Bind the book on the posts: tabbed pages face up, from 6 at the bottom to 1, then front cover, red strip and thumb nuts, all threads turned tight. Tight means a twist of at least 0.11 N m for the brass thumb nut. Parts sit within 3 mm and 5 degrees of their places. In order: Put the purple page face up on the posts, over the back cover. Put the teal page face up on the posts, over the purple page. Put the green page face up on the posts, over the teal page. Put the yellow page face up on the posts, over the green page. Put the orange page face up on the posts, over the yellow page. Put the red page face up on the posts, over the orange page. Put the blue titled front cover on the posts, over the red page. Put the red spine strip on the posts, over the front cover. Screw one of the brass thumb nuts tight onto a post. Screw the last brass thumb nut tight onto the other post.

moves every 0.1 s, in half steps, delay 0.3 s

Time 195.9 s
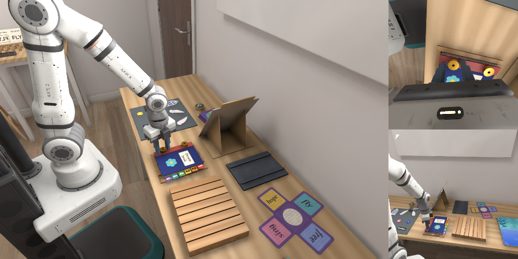C538 R466657416500600500569500572034e408528400

R500500500500390500500
R500500500500390502500
R500498500500388502500
R500500500500388500500
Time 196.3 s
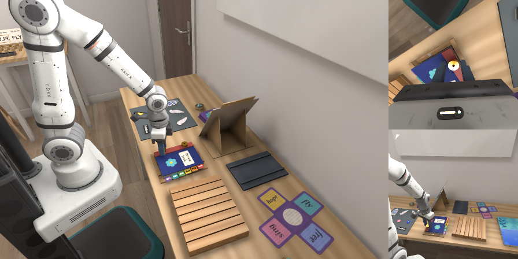C538 R466657416500600500493500600034e408528400

R500500500500390500500
R500500500500390500500
R500500500500388500500
R500500500500388502500
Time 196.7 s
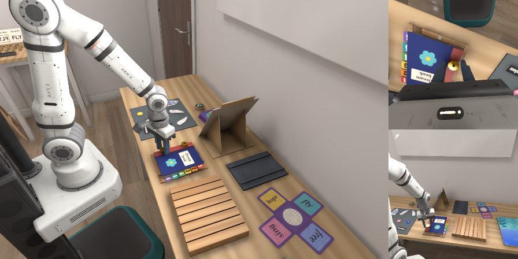C538 R467657416500600500421500561034e408528400

R500498500500390502500
R502500500500390500500
R500500500500388500500
R500500500500388500500
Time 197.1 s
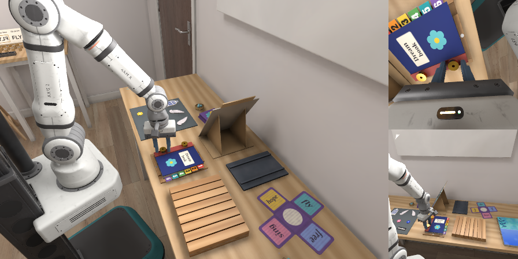C538 R466657416500600500402500482034e408528400

R500500500500396500500
R500500500500436500500
R500500500500478500500
hold
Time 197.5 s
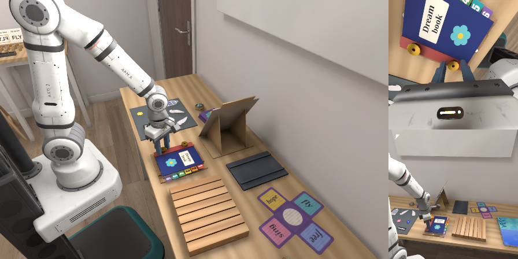C538 R467657416500600499447500415034e408528400

R500498500500500500466
hold
R500500500
hold
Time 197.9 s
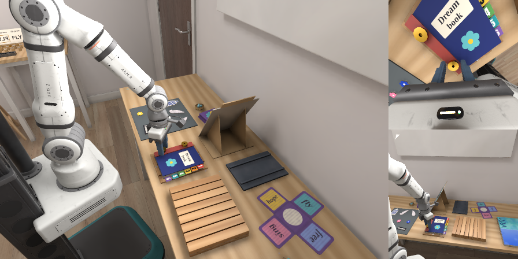C538 R467657416500600499473500404034e408528400

hold
hold
hold
hold
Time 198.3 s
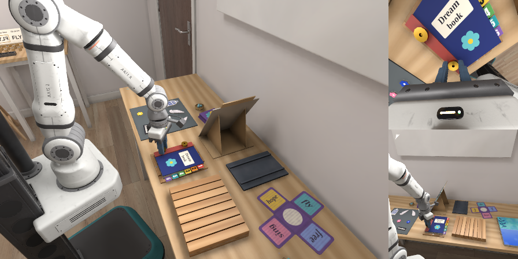C538 R467657416500600499473500404024e408528400

R500500500500544500500
R500500500500588500500
R500500500500602500500
R500500500500604500500
R500500500500604500500
R502500500500604498500
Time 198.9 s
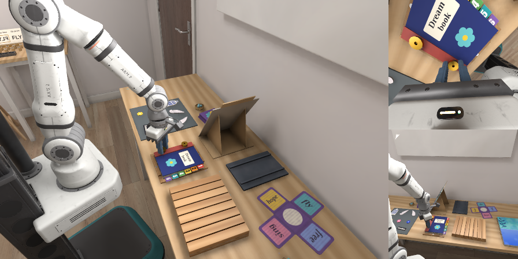C538 R467657416500600499444500417023e408528400

R502500500500604498500
R502500500500604498500
R502500500500604498500
R502502500500604498500
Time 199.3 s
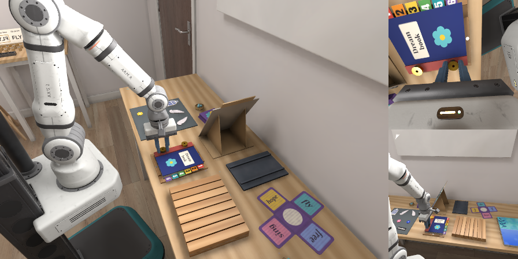C538 R466657416500600500402500480023e408528400

R502502500500604498500
R504502500498604498500
R504502500498604498500
R504502500498604498500
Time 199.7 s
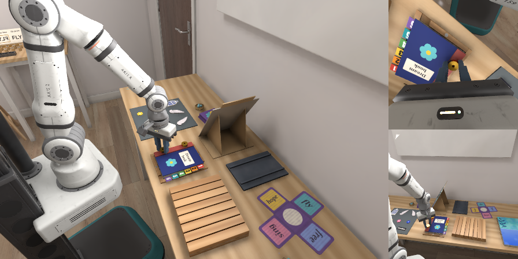C538 R466657416499600500417499555023e408528400

R504502500498604498500
R504502498498604498500
R504502498498604498500
R504502498498604498500
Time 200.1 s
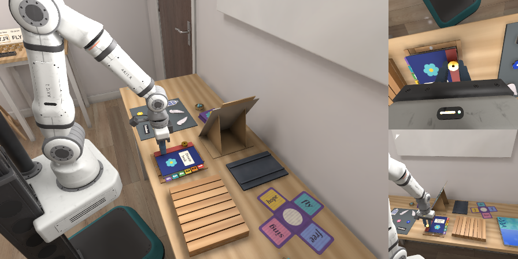C538 R466657416499600500480500598023e408528400

R504502498498604498500
R504502498498604498500
R504502496498604498500
R502502496498604498500
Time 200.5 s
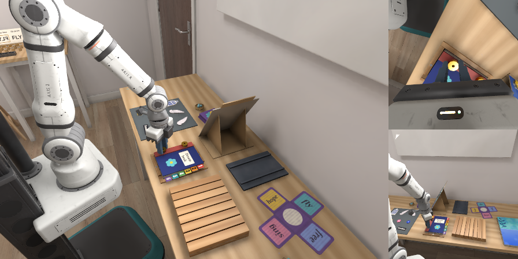C538 R466657416499600500555500584023e408528400

R502502496498604498500
R502502496498604498500
R502502496498604500500
R502502496498604500500
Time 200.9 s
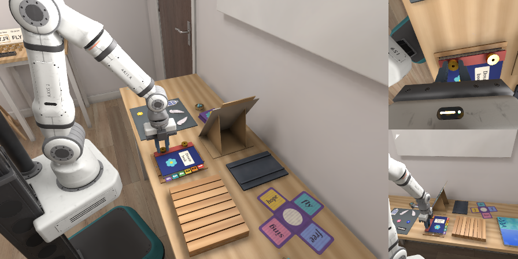C538 R466657416500600501598500521023e408528400

R500502496498604500500
R500502496498598500500
R500502498498562500500
hold
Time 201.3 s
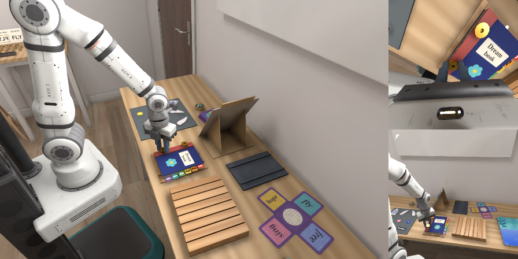C538 R467657416500600501584500445023e408528400

hold
hold
R500502498498498500511
hold
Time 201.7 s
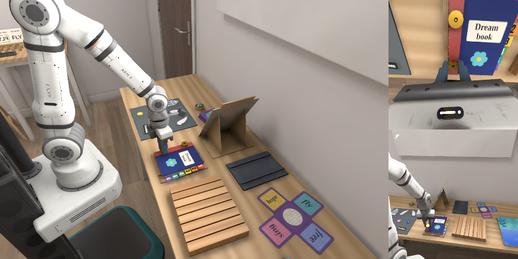C538 R467657416500600501550500413023e408528400

R500502498498492500500
R500500498500480500500
R498498500500444500500
R500500500500408500500
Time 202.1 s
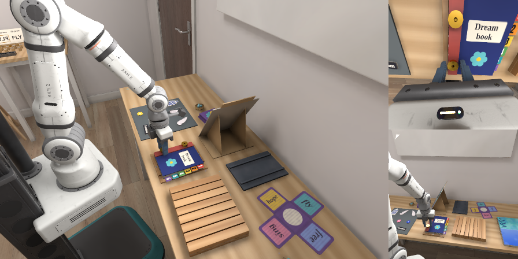C538 R467657416500600500551500414034e408528400

R500500500500392500500
R500500500500390500500
R500500500500390500500
R500500500500390502500
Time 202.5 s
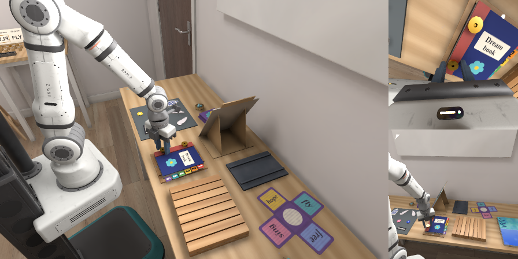C538 R467657416500600500586500449034e408528400

R500500500500388502500
R500500500500388500500
R500500500500390500500
R500500500500390502500
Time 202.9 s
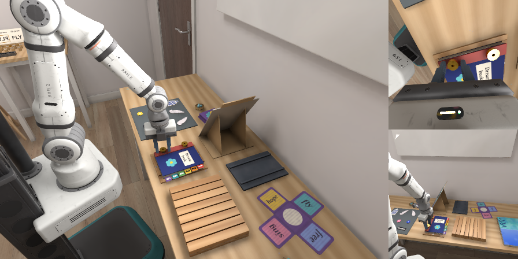C538 R467657416500600500596500529034e408528400

R500500500500388502500
R500498500500388500500
R500498500500390500500
R500500500500390500500
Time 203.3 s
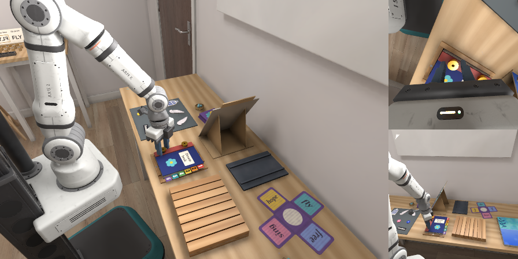C538 R467657416500600500543500590034e409528400

R500500500500388502500
R500500498500388502500
R500500498500388500500
R500500500500390500500
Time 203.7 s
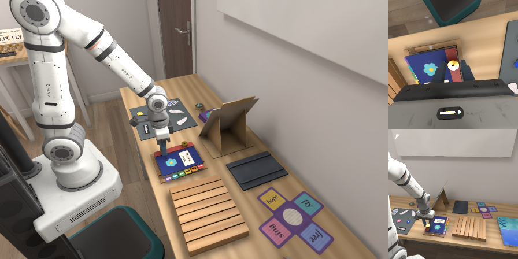C538 R467657416500600500462500592034e408528400

R500500500500390500500
R500500500500388500500
R500500500500388502500
R500500500500390502500
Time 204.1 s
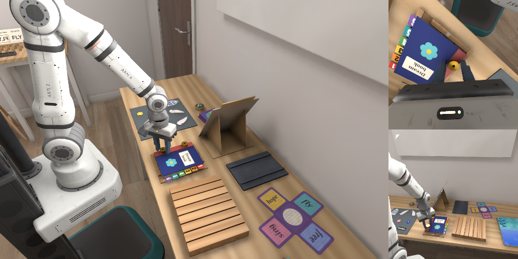C538 R467657416500600500406500534034e408528400

R500500500500390500500
R500498500500388500500
R500498500500388500500
R500500500500396500500
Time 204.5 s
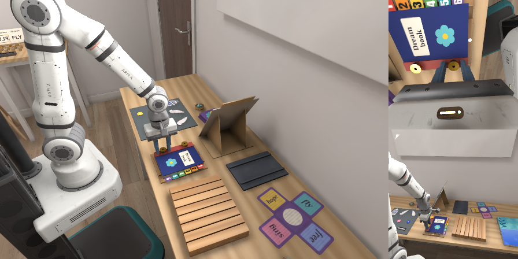C538 R467657416500600500412500453034e409528400

R500500500500436500500
R500500500500478502500
hold
R500500500500500500466
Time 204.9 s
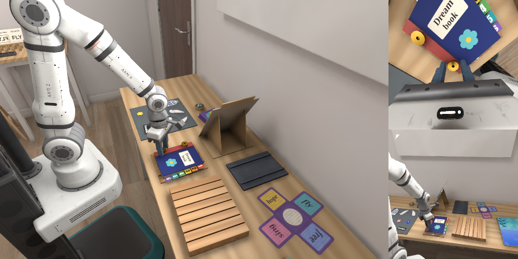C538 R467657416500600499470500404034e408528400

hold
hold
hold
hold
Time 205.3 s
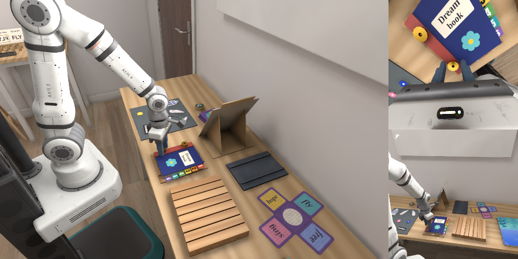C538 R467657416500600499474499403034e408528400

hold
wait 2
R500500500500544500500
R500500500500588500500
R500500500500604498500
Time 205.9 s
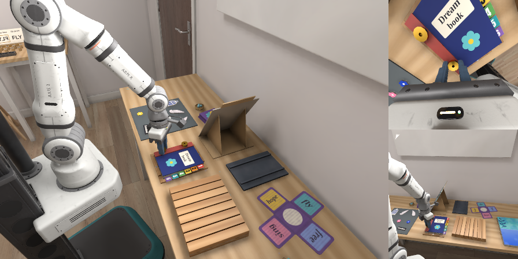C538 R467657416500600499474499403023e408528400

R500500500500604498500
R500500500500604498500
R500500500500604498500
R502500500500604498500
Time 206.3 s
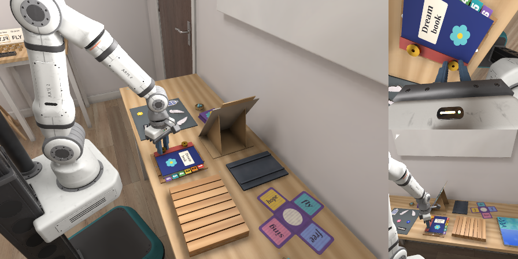C538 R467657416500600500430500429023e408528400

R502500500500604498500
R502500500500604498500
R502500500500604498500
R504500500500604498500
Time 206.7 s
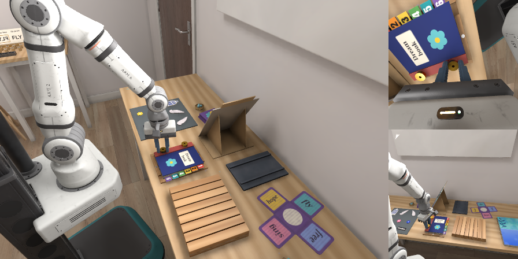C538 R466657416500600500400500499023e408528400

R504500500500604498500
R504500500498606498500
R504500500498606498500
R504500498498604498500
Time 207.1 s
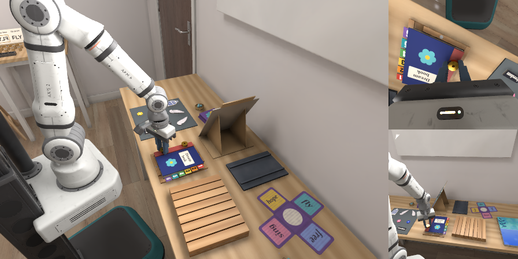C538 R466657416499600500428499570023e408528400

R504500498498604498500
R504500498498604498500
R504500498498604498500
R504500496498604498500
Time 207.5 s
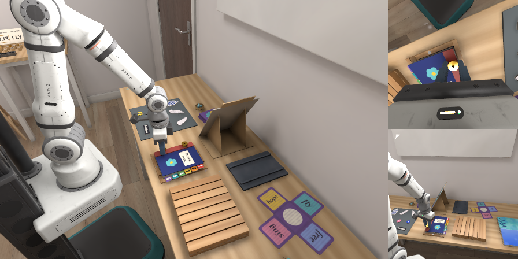C538 R466657416499600500499500600023e408528400

R504500496498604498500
R504500496498604498500
R502500496498604498500
R502500496498606500500
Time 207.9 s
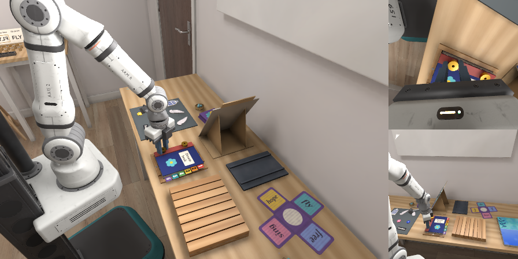C538 R466657416500600501570500571023e408528400

R502500496498606500500
R502500496498604500500
R502500496498604500500
R502500496498604500500
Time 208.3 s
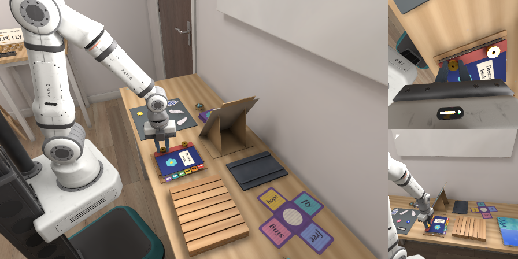C538 R466657416500600501600500500023e408528400

R500500496498596500500
R500500496498560500500
R500500496498522500500
hold
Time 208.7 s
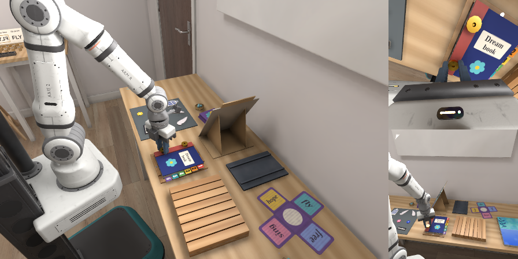C538 R467657416500600501571500430023e408528400

hold
R500500496498498500511
hold
R500500498498492500500
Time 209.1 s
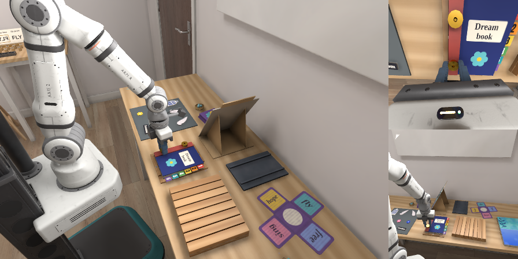C538 R467657416500600501549500413023e408528400

R500500500498480500500
R500500500500444500500
R500500500500408502500
R500500500500392502500
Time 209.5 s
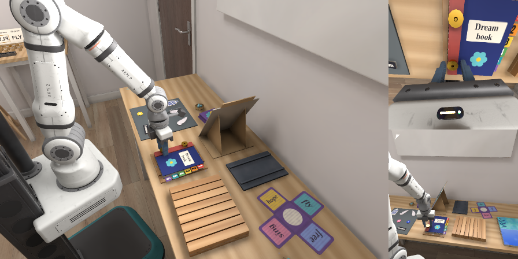C538 R467658416500600500553500415034e408528400

R500500500500390500500
R500500500500390500500
R500500500500388500500
R500500500500388502500
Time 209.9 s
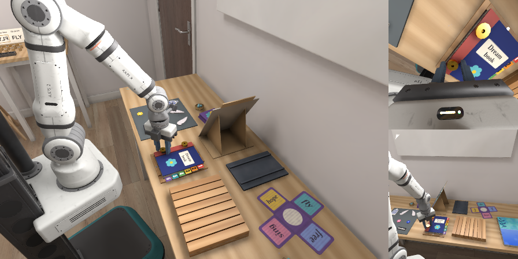C538 R467658416500600500594500467034e409528400

R498498500500390502500
R500498500500390500500
R500500500500388500500
R500500500500388502500
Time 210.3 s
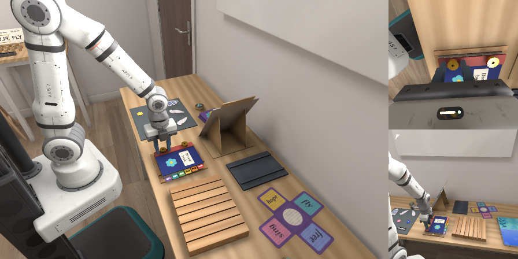C538 R467658416500600500588500548034e409528400

R500500500500390502500
R500500500500390500500
R500500500500388500500
R500498500500388502500
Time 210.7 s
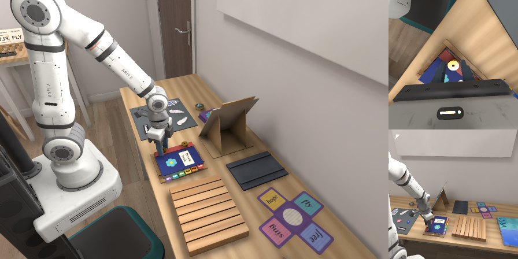C538 R467657416500600500523501597034e409528400

R500498498500390502500
R500500498500390500500
R500500500502388500500
R500500502500388500500
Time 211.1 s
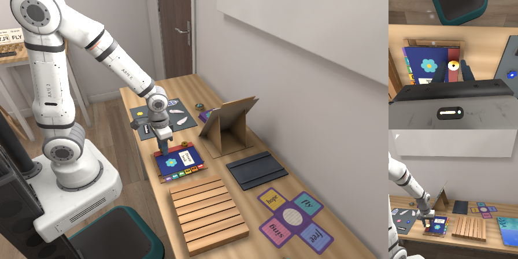C538 R467657416500600500444500583034e408528400

R500500500500390500500
R500500500500390502500
R500498500500388502500
R500498500500388500500
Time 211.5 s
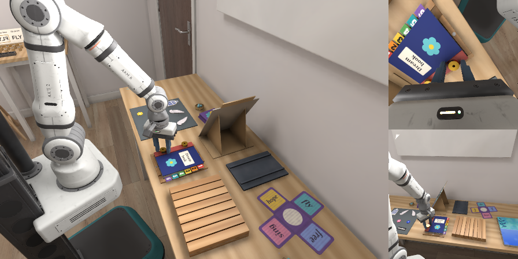C538 R467657416500600500401500513034e408528400

R500500500500388500500
R500500500500390500500
R500500500500398500500
R500500500500436500500
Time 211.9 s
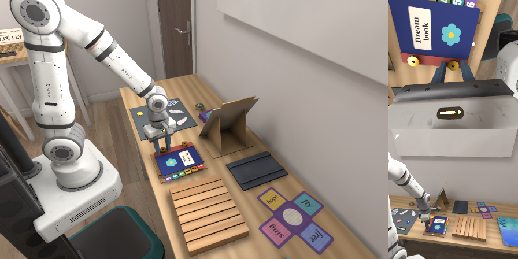C538 R467657416500600500424500435034e408528400

R500500500500476500500
hold
R500498498500500500466
hold
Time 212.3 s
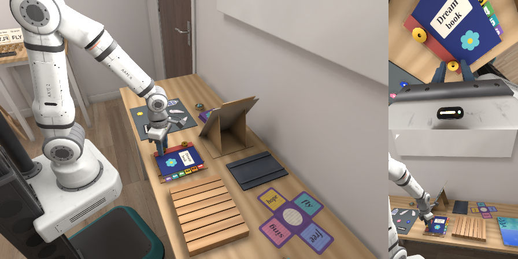C538 R467657416500600499473499404034e408528400

R500500500
hold
hold
hold
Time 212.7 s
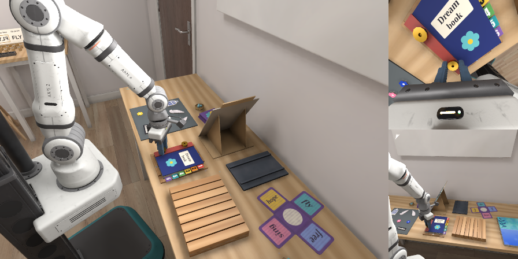C538 R467657416500600500474500403024e408528400

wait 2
R500500498500544500500
R500500498500588500500
R500500498500604500500
R500500500500604500500
R500500500500604500500
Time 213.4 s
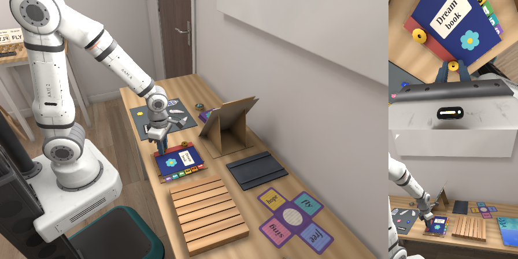C538 R467657416500600500462500407023e408528400

R500500500500604498500
R502500500500606498500
R502500500500606498500
R502500500500604498500
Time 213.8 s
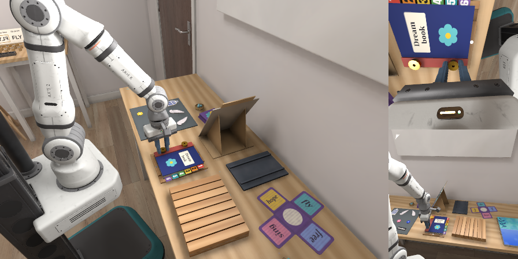C538 R467657416500600500408500461023e408528400

R502500500500604498500
R502500500500604498500
R504500500498604498500
R504500500498604498500
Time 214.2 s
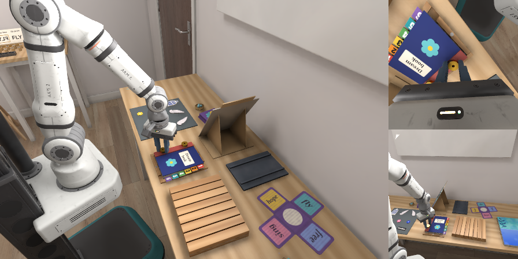C538 R466657416500600500407500538023e408528400

R504502498500604498500
R504502498500604498500
R504502498498604498500
R504502498498606498500
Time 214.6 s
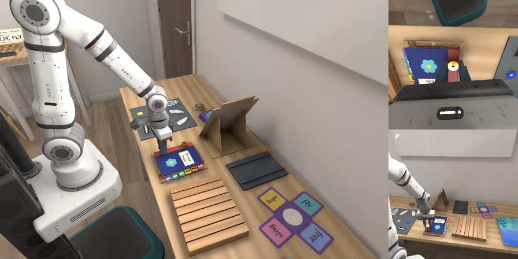C538 R466657416499600500461500592023e408528400

R504502498498606498500
R504502496498604498500
R504502496498604498500
R504502496498604498500
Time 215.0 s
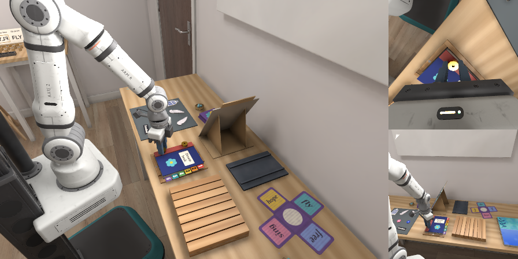C538 R466657416499600500538500593023e408528400

R504502496498604498500
R504502496498604500500
R502502496498604500500
R502502496498604500500
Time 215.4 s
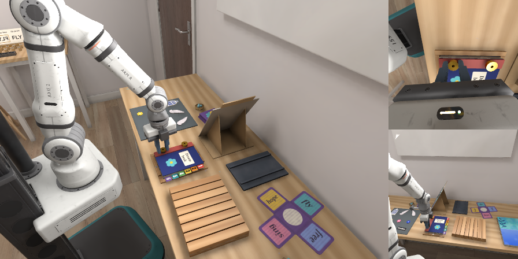C538 R466657416500600501592500538023e408528400

R502502496498604500500
R502502496498606500500
R502502496498600498500
R502502498498564498500
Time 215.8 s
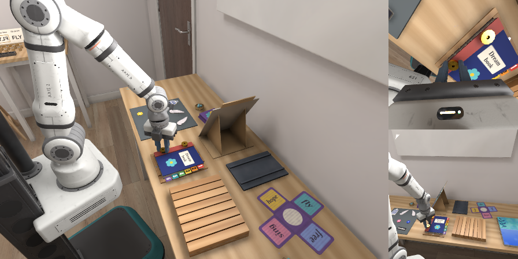C538 R467657416500600501593501463023e409528400

hold
hold
hold
R502500498500500500512
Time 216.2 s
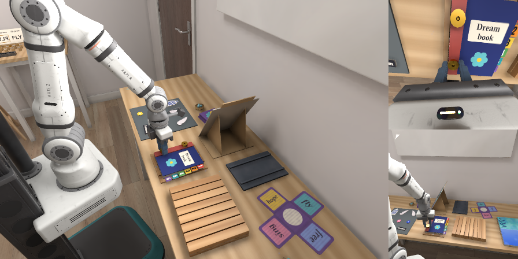C538 R466658416500600500551500414025e408528400

hold
hold
hold
R500500500
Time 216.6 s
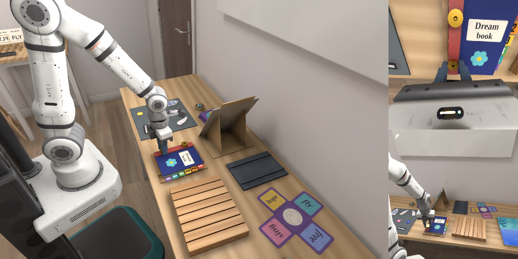C538 R467658416500600500549500413031e409528400

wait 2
R500490500
R500478500
R502458498
R504442496500500500523
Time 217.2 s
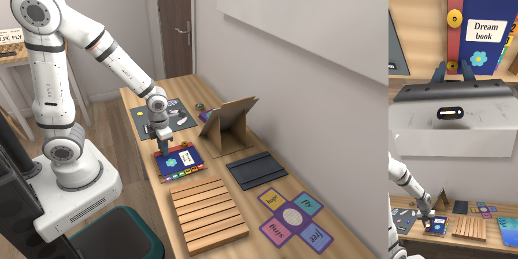C538 R467658416500600500550500413037e409528400

R506432483
R511428471
R516430460
R520436456
